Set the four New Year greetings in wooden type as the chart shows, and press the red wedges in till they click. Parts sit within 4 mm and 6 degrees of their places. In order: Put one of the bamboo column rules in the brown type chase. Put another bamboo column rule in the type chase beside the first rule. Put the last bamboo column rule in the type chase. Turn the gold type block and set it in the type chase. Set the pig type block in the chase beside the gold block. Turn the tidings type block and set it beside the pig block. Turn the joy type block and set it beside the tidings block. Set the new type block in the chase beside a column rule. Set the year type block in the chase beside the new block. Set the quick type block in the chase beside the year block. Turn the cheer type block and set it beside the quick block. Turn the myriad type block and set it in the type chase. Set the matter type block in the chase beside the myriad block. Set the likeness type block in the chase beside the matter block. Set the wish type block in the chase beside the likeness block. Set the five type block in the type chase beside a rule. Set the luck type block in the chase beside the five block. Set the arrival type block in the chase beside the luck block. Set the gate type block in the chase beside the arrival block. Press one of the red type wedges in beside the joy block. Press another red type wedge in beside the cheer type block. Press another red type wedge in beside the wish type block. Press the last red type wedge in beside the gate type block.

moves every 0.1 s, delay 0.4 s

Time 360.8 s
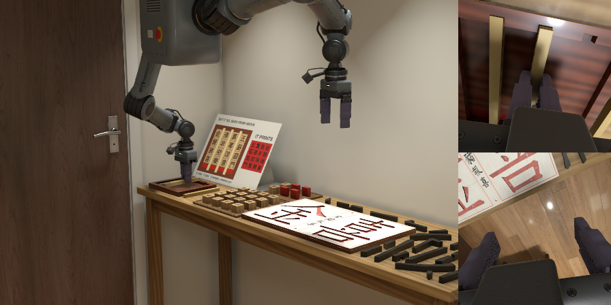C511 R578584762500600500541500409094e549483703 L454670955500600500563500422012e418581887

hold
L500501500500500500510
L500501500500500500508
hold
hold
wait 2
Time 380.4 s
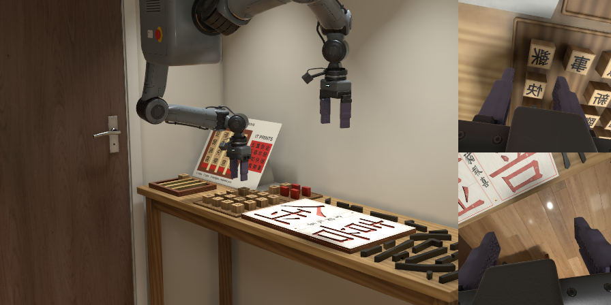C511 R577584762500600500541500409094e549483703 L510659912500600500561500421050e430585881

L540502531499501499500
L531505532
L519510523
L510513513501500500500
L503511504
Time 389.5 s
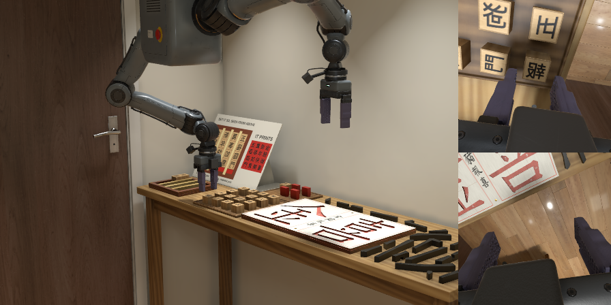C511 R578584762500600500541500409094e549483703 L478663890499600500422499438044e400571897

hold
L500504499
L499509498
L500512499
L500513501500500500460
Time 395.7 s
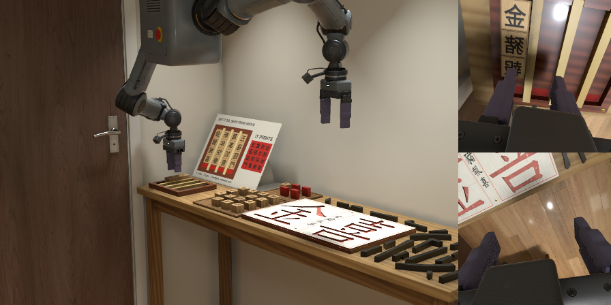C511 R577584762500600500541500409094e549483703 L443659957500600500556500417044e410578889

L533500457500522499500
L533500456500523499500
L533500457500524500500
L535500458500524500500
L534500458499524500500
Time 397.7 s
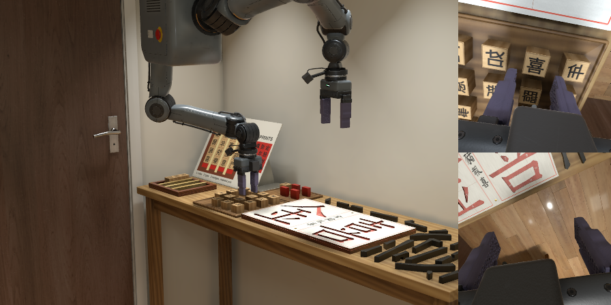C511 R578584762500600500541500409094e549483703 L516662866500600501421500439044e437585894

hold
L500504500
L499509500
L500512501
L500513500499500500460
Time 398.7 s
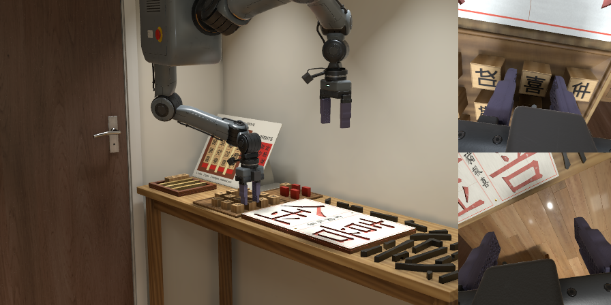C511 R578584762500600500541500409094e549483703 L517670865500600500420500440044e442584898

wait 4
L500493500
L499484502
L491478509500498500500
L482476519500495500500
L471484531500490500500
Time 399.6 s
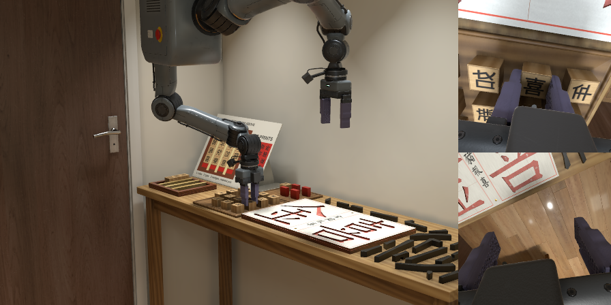C511 R578584762500600500541500409094e549483703 L517670865500600500420500440033e442584898

L465495538501486500500
L463500541501483500500
L464500541500481500500
L463500539500479500500
L463500539500477501500
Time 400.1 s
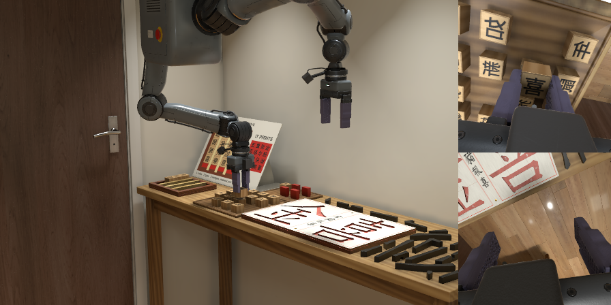C511 R578584762500600500541500409094e549483703 L507660875500600499427500431033e429583894

L463500540500476501500
L464501539500476500500
L464500540501476500500
L463500540501475500500
L464500539500475500500
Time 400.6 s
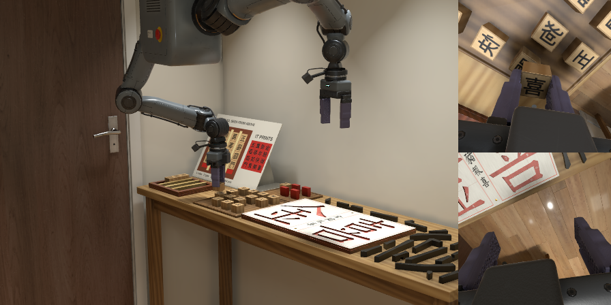C511 R577584762500600500541500409094e549483703 L486660897500600499460499408033e408576893

L464500539500475501500
L464500540500476501500
L463500540500477500500
L463500540500478500500
L464500539500480501500
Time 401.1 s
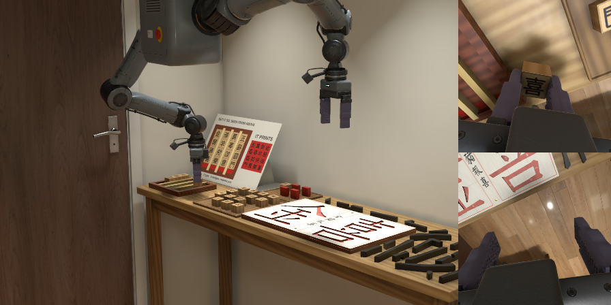C511 R577584762500600500541500409094e549483703 L465660919501600500507499400033e398571884

L464500540501482501500
L464500540501484500500
L466502537500487500500
L471504533500491500500
L481508524
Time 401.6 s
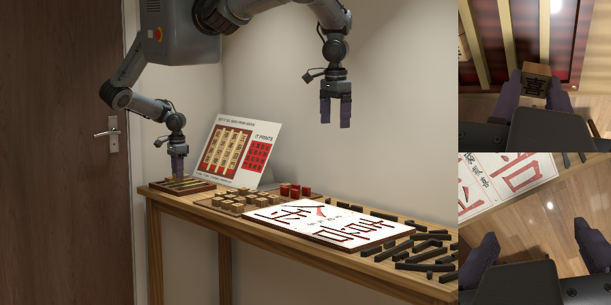C511 R578584762500600500541500409094e549483703 L445660941500600499548499412033e398571884

L490511514
L497509506500500501500
L500505502
hold
hold
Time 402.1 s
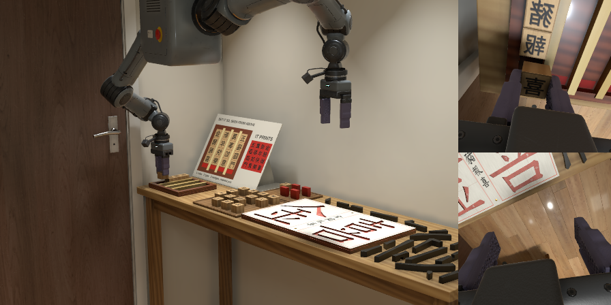C511 R577584762500600500541500409094e549483703 L429663958501600499562499422033e397569894

hold
L501504500
L502509501
L503511501
L502509501501500500510
L501506501501500500506
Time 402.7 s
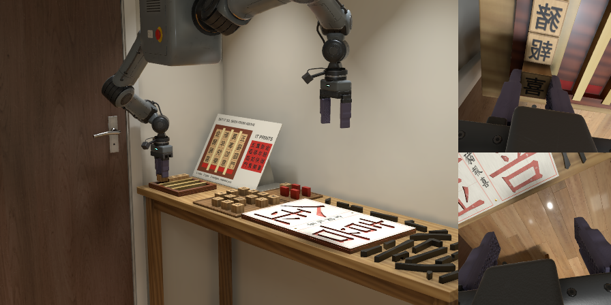C511 R578584762500600500541500409094e549483703 L429665959500600500562500422033e398570895

L501503501
L501501501
hold
hold
hold
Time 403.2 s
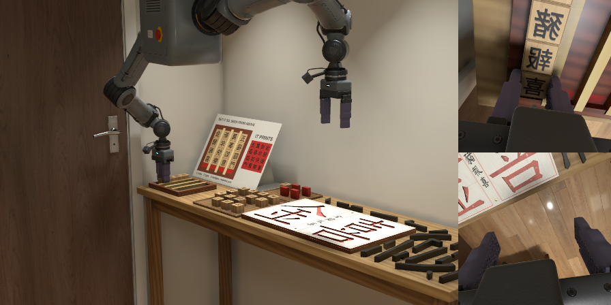C511 R577584762500600500541500409094e549483703 L430670959500600500562500422033e399570896

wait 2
L500492500
L501484499500500500505
L509477492
L519474484e503505486
L530482474
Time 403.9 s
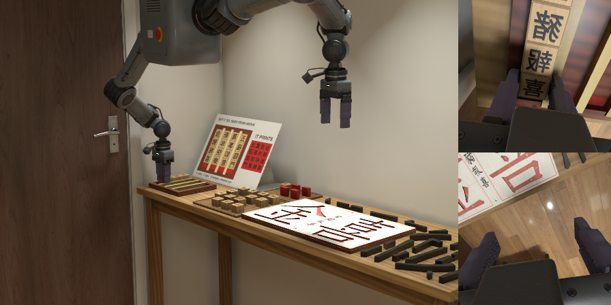C511 R578584762500600500541500409094e549483703 L430670960500600500562500422039e399570896

L538493467
L542499464
L542500464
L541500465499499500500
L541501465
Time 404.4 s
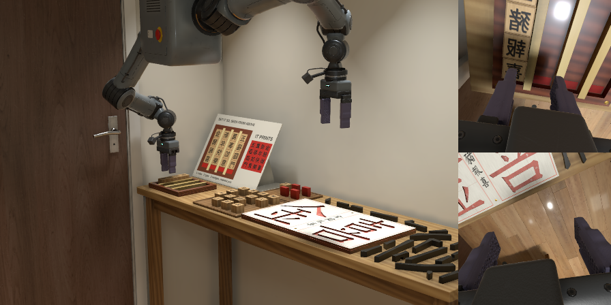C511 R577584762500600500541500409094e549483703 L438659953500600501562501422044e400572890

L542501465
L541500464
L541500464
L541500465
L541500465
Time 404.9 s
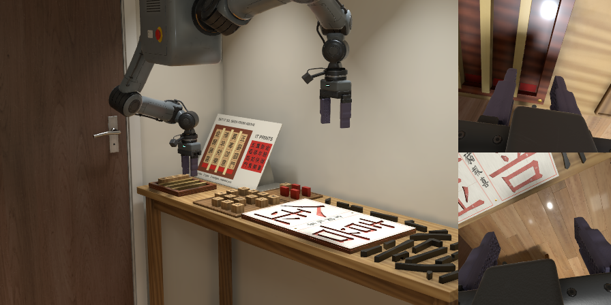C511 R578584762500600500541500409094e549483703 L461659933500600500563500423044e407577880

L541500465
L541500464
L540500464500499499500
L541499465
L540500466500500500500
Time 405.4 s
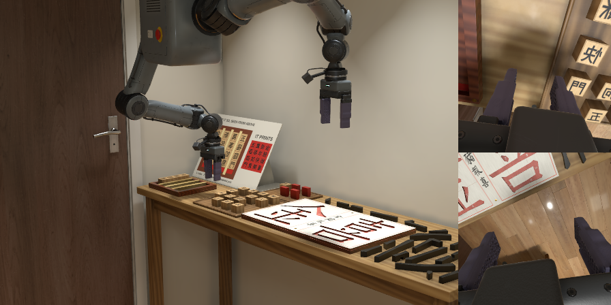C511 R578584762500600500541500409094e549483703 L485659914500600500563500423044e413580876

L539503467
L534505470
L523510480
L512514490
L504510497
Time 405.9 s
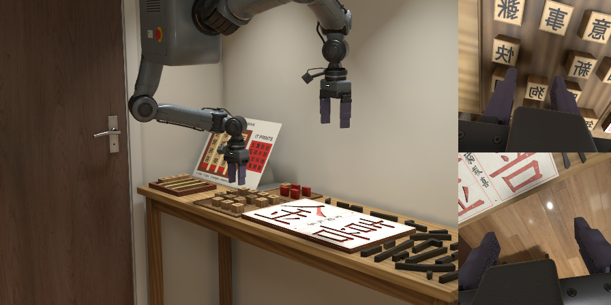C511 R577584762500600500541500409094e549483703 L505659896500600500564500423044e423583882

L501505499
hold
hold
hold
L500504500
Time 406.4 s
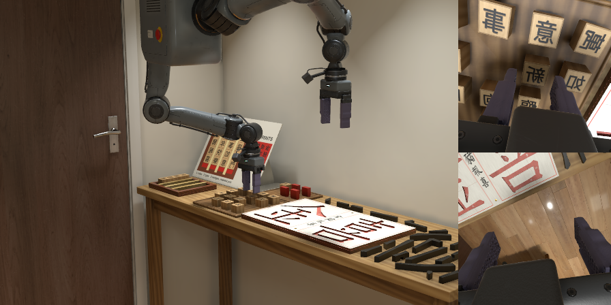C511 R578584762500600500541500409094e549483703 L519664885500600500564500423044e434585887

L500509500
L500512500
L500513500500500500460
L500509500500500500460
L500505500500500500460
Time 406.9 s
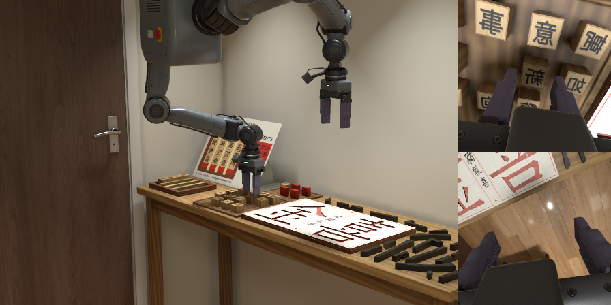C511 R578584762500600500541500409094e549483703 L519666885500600500564500423044e434585887

hold
hold
L500500500500500500466
hold
hold
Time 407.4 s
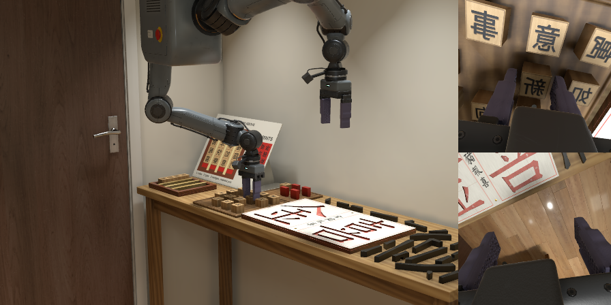C511 R578584762500600500541500409094e549483703 L519671885500600500564500423039e435585890

hold
L500492500
L499484501
L493478509
L485476520
L476484532500500500500
L470495539e480496493
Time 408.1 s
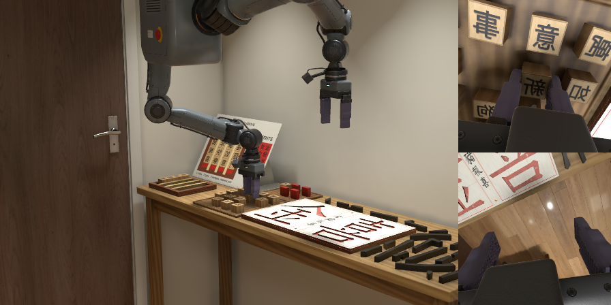C511 R578584762500600500541500409094e549483703 L519668885500600500564500423033e435585889

L468500542
L468500543
L468500541
L468500541
L468500542e496499501
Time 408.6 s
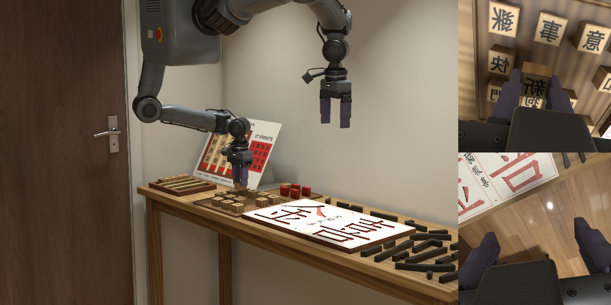C511 R577584762500600500541500409094e549483703 L507660900500600500564500423033e425584883

L467500542500501500500
L468500542
L469500541
L469500542
L468500543
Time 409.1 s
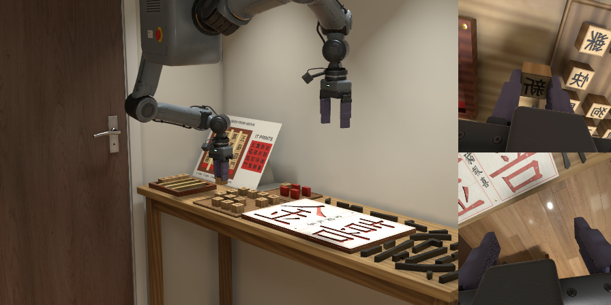C511 R578584762500600500541500409094e549483703 L489660923500600500563500423033e420583880

L467500542
L468500541
L471501540
L475503536
L483508525
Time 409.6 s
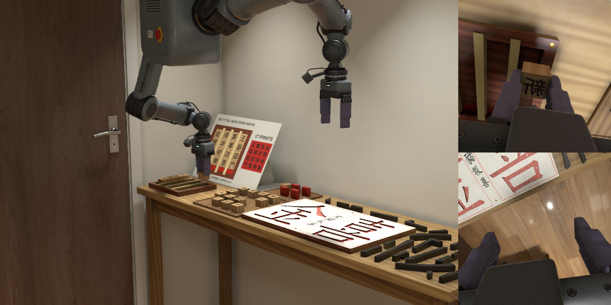C511 R578584762500600500541500409094e549483703 L470661947501600499563499422033e420582887

L491512514
L497509506
L500504502
hold
hold
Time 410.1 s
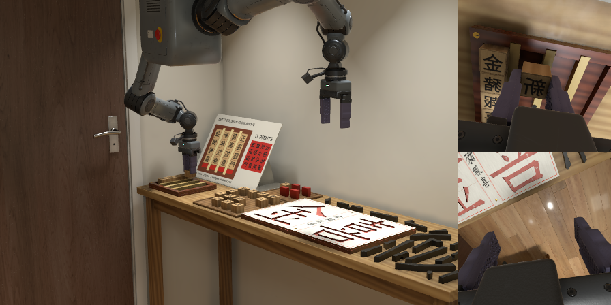C511 R577584762500600500541500409094e549483703 L457663965501600499563499422033e417579900

hold
L501505500
L502510501
L502511501
L501509501501501500510
L501506501501501500506
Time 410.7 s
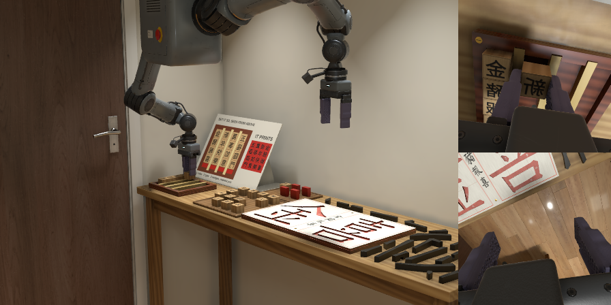C511 R578584762500600500541500409094e549483703 L457665966500600500563499422033e417578902

L501503501500500500500
hold
hold
hold
hold
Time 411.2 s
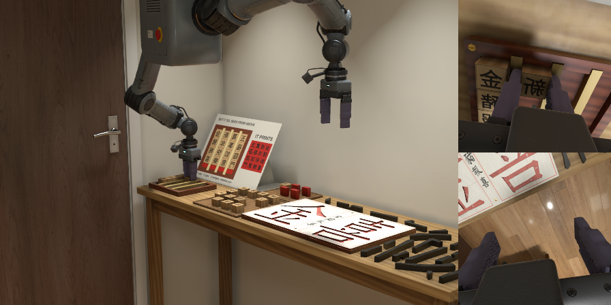C511 R577584762500600500541500409094e549483703 L457670966500600500562500422037e417578903

hold
L500493500
L501484499500500500505
L503473494
L507468485
L512478470
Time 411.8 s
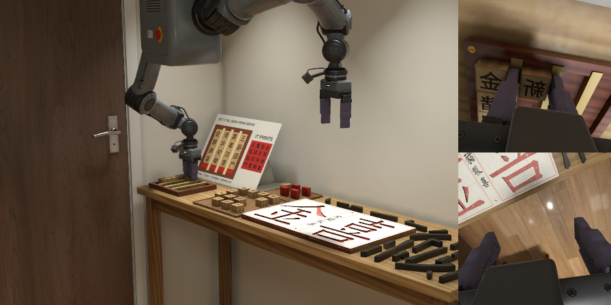C511 R578584762500600500541500409094e549483703 L458670966500600500562500422039e417578904

L517491457
L520498450
L521500450
L521500451
L520501451500499500500
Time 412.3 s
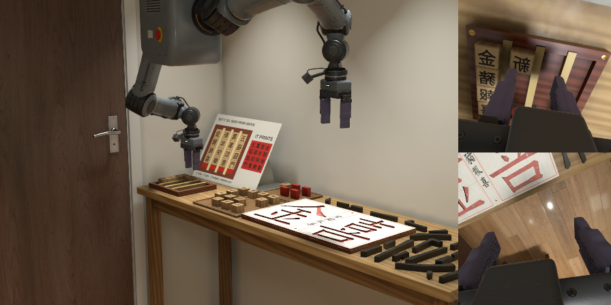C511 R578584763500600500541500409094e549483703 L461657959500600501563500422044e418580896

L521501451
L520500451
L521500451
L521500452
L520500452
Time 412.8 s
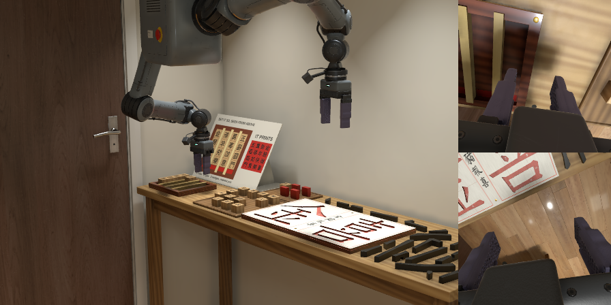C511 R578584762500600500541500409094e549483703 L472657935500600500563500422044e417581877

L520500451
L521500451
L521500451499499500500
L521500451
L520500450
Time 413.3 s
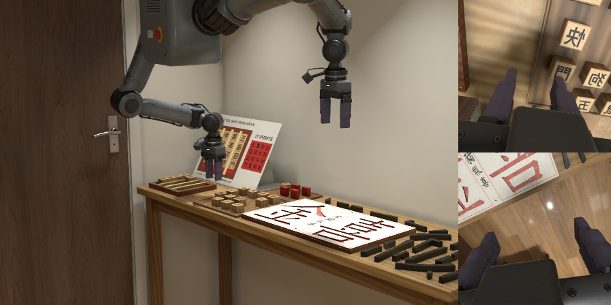C511 R578584762500600500541500409094e549483703 L485657905500600501563501423044e408577875

L520500451
L520501452
L518506456
L516511462
L510515477
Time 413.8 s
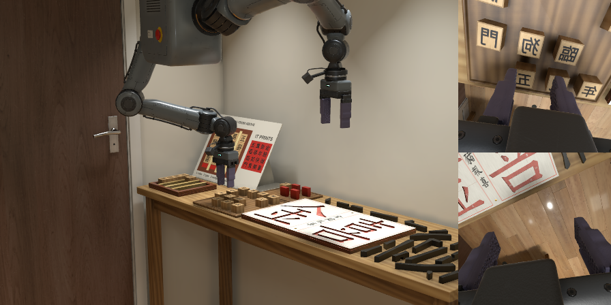C511 R578584762500600500541500409094e549483703 L496657877499600500564501423044e411579887

L504516491
L500511499e506501505
L500505500e503500505
Le500500501
hold
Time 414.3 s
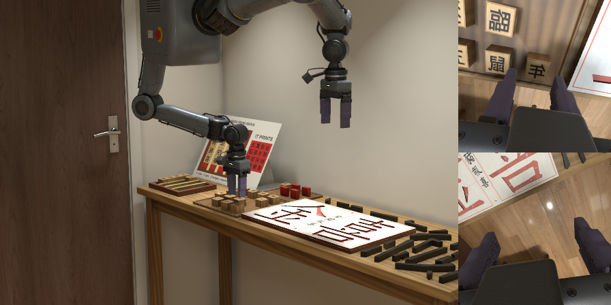C511 R578584762500600500541500409094e549483703 L506661856500600500564500423044e426583891

hold
hold
L500505500
L500509500500499500500
L500512500
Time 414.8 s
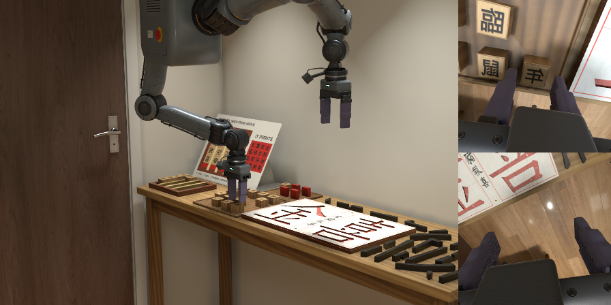C511 R577584762500600500541500409094e549483703 L506665856500600500564500423044e428584893

L500513500500500500460
L500509500500500500460
L500504500500500500460
L500502499500500500461
hold
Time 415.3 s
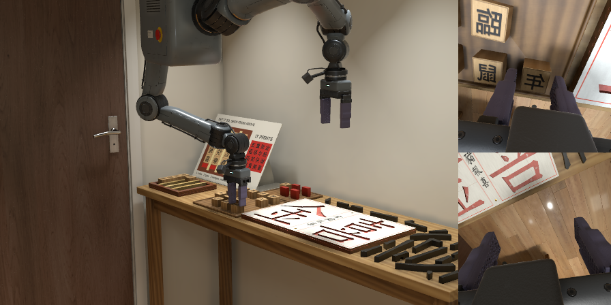C511 R578584762500600500541500409094e549483703 L505669856500600500565500424044e429584893

hold
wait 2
L500494500
L499485502
L493477512
L487475524
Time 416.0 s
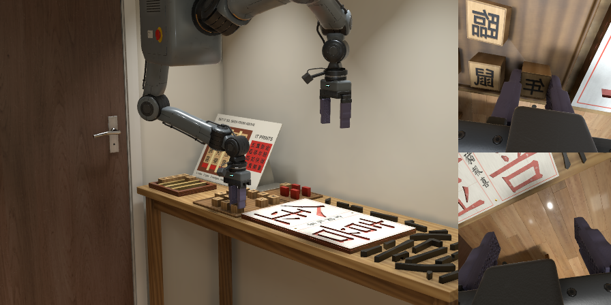C511 R577584762500600500541500409094e549483703 L506671856499600500565500424033e430584893

L480484536
L476494545
L475499548
L475500548501501500500
L475500548e477489494
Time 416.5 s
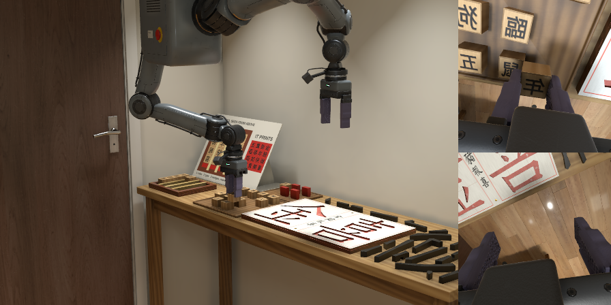C511 R578584762500600500541500409094e549483703 L503662861500600500565500424033e422582892

L474500549e482491491
L474500549500500500500e487494489
L475500548e492496491
L475500548e496498496
L475501548e498499503
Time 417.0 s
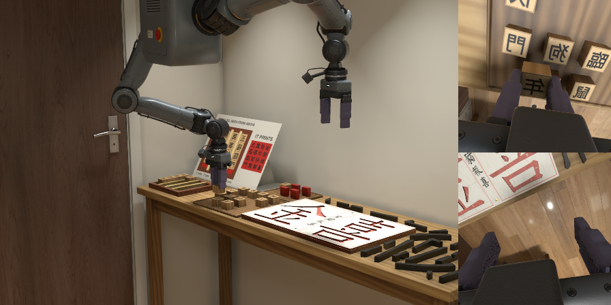C511 R578584762500600500541500409094e549483703 L487660890500600500564500423033e405576889

L474501548500501500500e499498510
L474500548e499497516
L475499548
L475500549
L475500549
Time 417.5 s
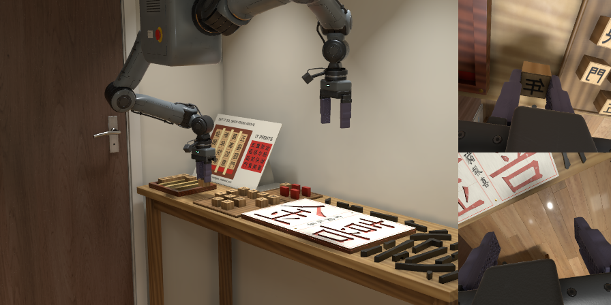C511 R578584762500600500541500409094e549483703 L472660917500600500564500423033e401573886

L475500548
L477501545
L479504540
L487508530501500501500
L494511518
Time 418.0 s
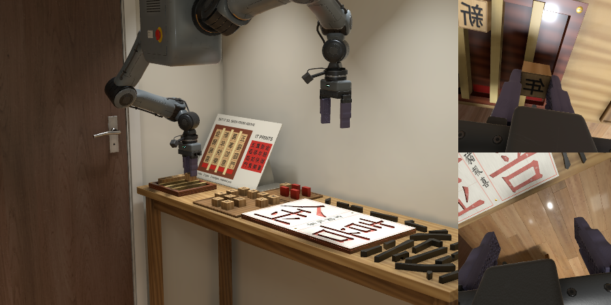C511 R578584762500600500541500409094e549483703 L458660944501600500563499422033e400571897

L498509507
L500505501
hold
hold
hold
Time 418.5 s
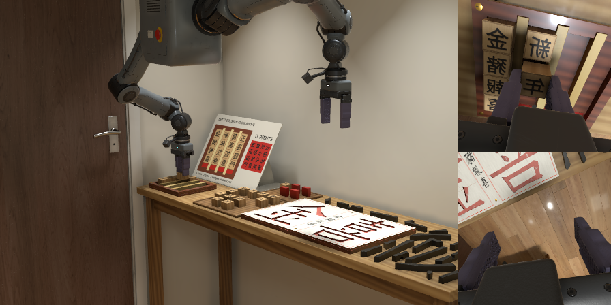C511 R578584762500600500541500409094e549483703 L450664960500600500563500422033e401568908

L500505501
L501509502
L502510502
L502509501500501499510
L502507501500501499506
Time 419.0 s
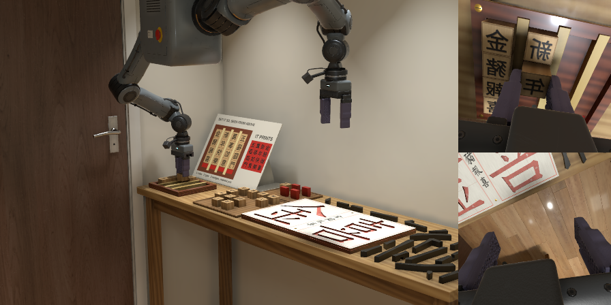C511 R577584762500600500541500409094e549483703 L450665960500600500563501422033e402568908

L501503501500500500500
hold
hold
hold
hold
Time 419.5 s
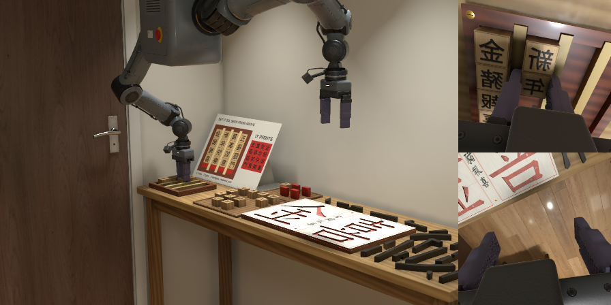C511 R577584762500600500541500409094e549483703 L451670961500600500562500422033e404569909

hold
L501493500
L503485497500500500505
L513483485
L525487471
L534493463499501500500
